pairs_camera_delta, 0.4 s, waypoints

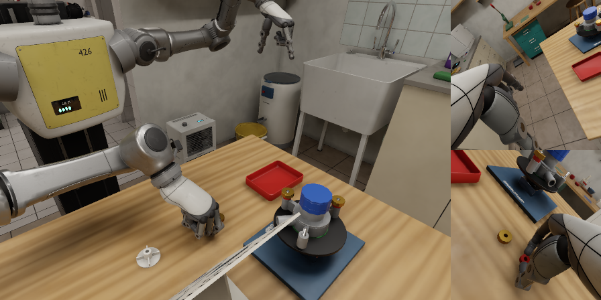R -55 185 599, 0 85 53, 88 25 -40, 4, tips 17 36 121, 19 65 122, 7 47 71, -11 45 62. L 160 -317 855, -1 85 53, -76 -35 55, 74, tips 9 10 133, 17 -112 134, 7 -48 85, -11 -43 74. Base. Camera 477, 0 -85 -53

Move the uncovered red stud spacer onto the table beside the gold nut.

R: position x=+1 y=+1 z=+0 rotation rx=-0.1 ry=-0.2 rz=-0.1 grip=+2 thumb thumb_x=-1 thumb_y=-2 thumb_z=+1 index index_x=-1 index_y=+2 index_z=+1 middle middle_x=+0 middle_y=+0 middle_z=+0 ring ring_x=+0 ring_y=+0 ring_z=+1 | L: position x=+0 y=+0 z=+0 grip=-1 thumb thumb_x=+0 thumb_y=+0 thumb_z=+0 index index_x=+0 index_y=+0 index_z=+1 middle middle_x=+0 middle_y=+1 middle_z=-4 ring ring_x=+0 ring_y=+0 ring_z=-2 | base forward=+0 left=+0 turn_left=+0.0
